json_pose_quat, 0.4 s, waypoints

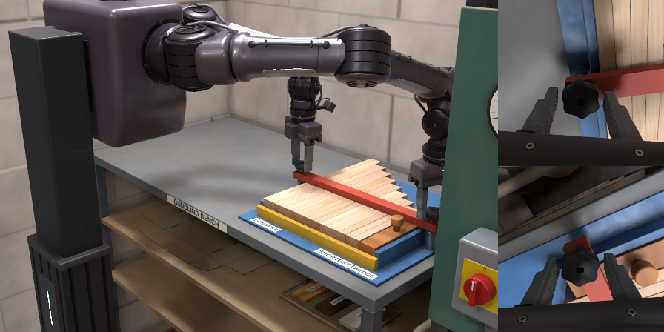R 527 -470 97, 0 0 -100, -94 33 0, 50. L 529 -70 100, -1 0 -100, -24 -97 0, 50. Base. Camera -595 -1144 685, 61 70 -36, 75 -66 -1
{"right": {"position": [0.527, -0.470, 0.097], "rotation": [0.001, 0.577, -0.817, -0.001], "gripper": 0.050}, "left": {"position": [0.529, -0.070, 0.100], "rotation": [0.001, 0.992, -0.122, -0.002], "gripper": 0.050}, "base": [0.000, 0.000, 0.000]}

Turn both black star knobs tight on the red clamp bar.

{"right": {"rotation": [0.001, 0.766, -0.643, -0.002]}, "left": {"position": [0.528, -0.069, 0.099], "rotation": [0.001, 0.991, 0.135, -0.003]}}
